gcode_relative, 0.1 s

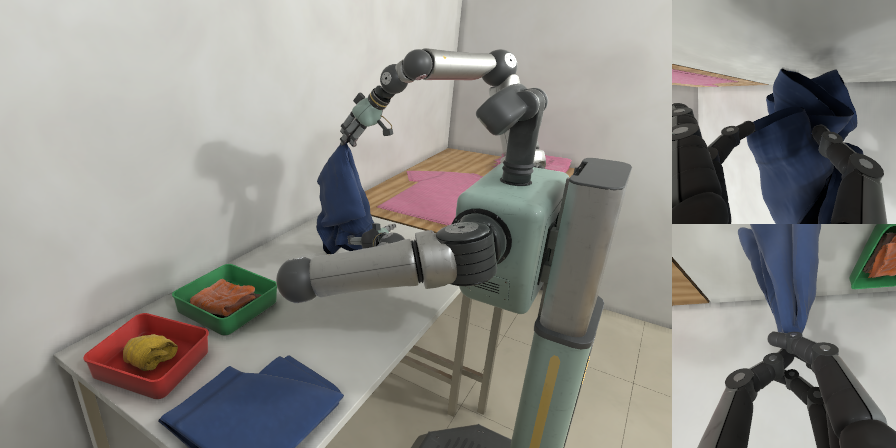R 574 -100 427, 62 0 -78, 0 100 0, 0, tips 0 2 142, 23 -8 141, 0 17 150, -23 -12 140. L 507 -96 120, 75 -59 -31, 62 78 1, 67, tips 0 43 145, 23 -101 131, 0 -42 146, -23 -100 132. Base. Camera -181 1050 764, 52 -75 -41, -82 -57 0

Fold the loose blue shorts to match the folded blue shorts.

T2 G91 G1 X1.1 Y0.8 Z0.5 A-0.4 B-0.5 C-1.5 S65.7
T2 M100 (thumb) 0.0 -1.4 0.0
T2 M100 (index) 0.0 1.1 1.1
T2 M100 (middle) 0.0 1.0 0.0
